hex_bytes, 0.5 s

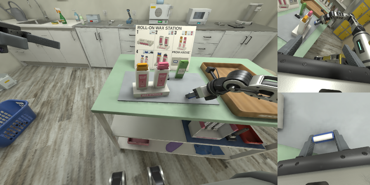R 299 380 353, -19 85 49, 94 0 35, 51. L -245 81 249, 94 33 9, 21 -34 -92, 110. Camera 404, 0 72 70, 100 0 0

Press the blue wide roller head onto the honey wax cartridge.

A0768A54D7A380688CA02800800800800800800000
